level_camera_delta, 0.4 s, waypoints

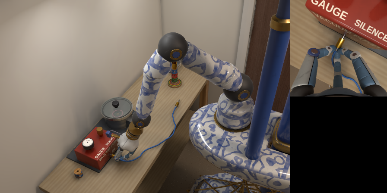R -200 1035 825, -46 89 -1, 48 26 84, 3, tips 0 -17 146, 2 3 146, -8 0 149. Base. Camera 1066, -6 64 76, 100 9 0

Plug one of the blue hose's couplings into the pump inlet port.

R485500509500500500508t500516492i482487485m526489482 B500500500
